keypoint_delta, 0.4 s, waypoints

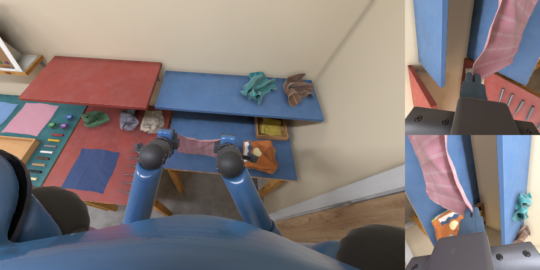R 92 604 340, 7 68 73, 5 -73 68, 2. L -120 604 363, 10 68 72, -9 73 -68, 2. Base. Camera 1754, 0 86 52, 100 0 0

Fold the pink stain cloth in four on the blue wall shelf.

R503459527500496504500503497 L504459527500496503499502497 B501500500
